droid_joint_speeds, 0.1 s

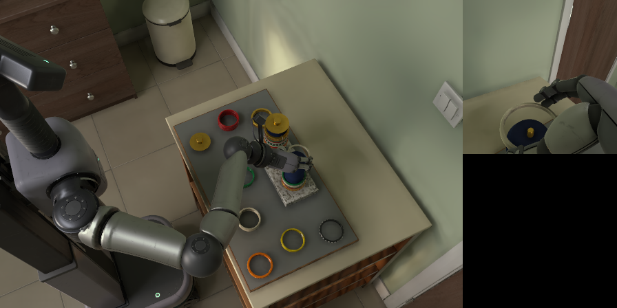R joints 93 48 77 106 30 72 -35, 620 -145 1004, 60 31 -74, 53 -85 7, 62, tips 13 2 104, 20 75 105, 5 78 105, -8 35 50. Torso joints 803. Base. Camera 272 -633 2117, 15 45 -88, 92 -39 -5

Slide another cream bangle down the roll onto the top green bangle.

[-0.04, -0.01, -0.02, -0.01, -0.06, -0.02, 0.05, 0.42, 0.000, 0.000, 0.000, 0.000, 0.000, 0.000, 0.000, 0.000, 0.000, 0.000, 0.000, 0.000, 0.000, 0.000, 0.000, 0.00]
